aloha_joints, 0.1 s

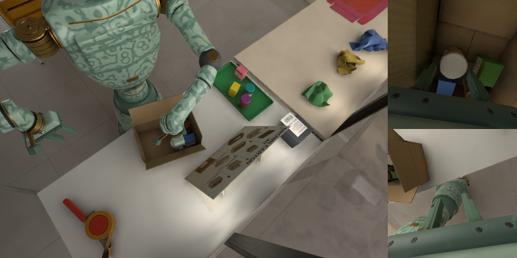R joints 91 84 -75 127 -108 105 12, 358 -317 1042, 1 26 -97, -1 -97 -26, 40. L joints 81 13 -94 77 -138 100 -63, 507 51 841, 2 8 -100, -99 15 -1, 62. Torso joints 323. Base. Camera 811 -87 1765, -32 23 -92, 50 86 5
[1.408, 0.220, -1.638, 1.347, -2.416, 1.745, -1.093, 0.57, 1.591, 1.458, -1.303, 2.223, -1.878, 1.832, 0.210, 0.36, 0.323, 0.000, 0.000, 0.000]

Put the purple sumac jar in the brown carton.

[1.471, 0.236, -1.613, 1.409, -2.403, 1.826, -1.103, 0.57, 1.591, 1.459, -1.303, 2.223, -1.878, 1.831, 0.210, 0.36, 0.323, 0.000, 0.000, 0.000]
